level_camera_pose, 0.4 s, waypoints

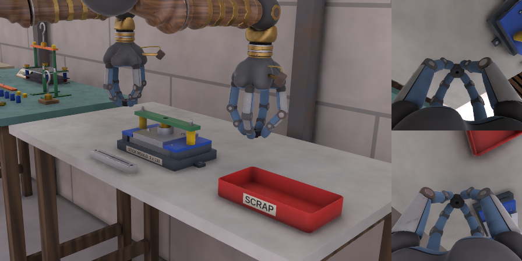R 153 296 1084, -1 100 0, -90 -1 44, 30, tips 0 -25 178, 26 0 179, 0 25 178, -24 0 178. L -213 293 1397, 0 100 -1, 67 0 -74, 29, tips 0 25 179, 23 0 179, -1 -23 178, -25 1 178. Camera 392, 1 27 96, 100 -2 0
R538574521499600500410499544030t500500500i500500500m500500500r500500500 L447573599500600499567500426029t500500500i500500500m500500500r500500500

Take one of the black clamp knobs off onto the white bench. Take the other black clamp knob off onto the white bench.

R542591521501600500426500567015t500519490i473502485m501472483r524498487 L445590603500600500556500417014t500479488i472502483m501526484r528502484
